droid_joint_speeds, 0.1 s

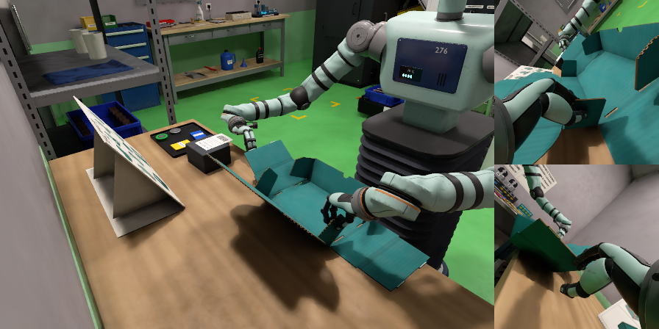R joints 27 35 6 66 142 -98 -57, 517 -288 872, 23 65 -72, 24 68 69, 40, tips 13 13 105, 18 66 105, 4 66 105. L joints 55 30 -30 63 115 -89 -41, 569 105 869, 1 -17 -99, -4 98 -17, 0, tips 13 -31 104, 17 -42 104, 4 -44 105. Torso joints 252. Base. Camera 1024 427 1355, -48 -71 -52, -81 58 -4

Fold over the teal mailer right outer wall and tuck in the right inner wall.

[0.00, -0.04, -0.08, 0.37, -0.15, 0.22, 0.22, 0.51, 0.000, 0.000, 0.000, 0.000, 0.000, 0.000, 0.000, 0.000, 0.000, -0.21, 0.08, 0.01, 0.40, -0.15, 0.16, 0.05, 1.00, 0.006, -0.033, -0.025, -0.003, 0.027, -0.019, -0.002, 0.013, -0.008, 0.000, 0.000, 0.000, 0.00]
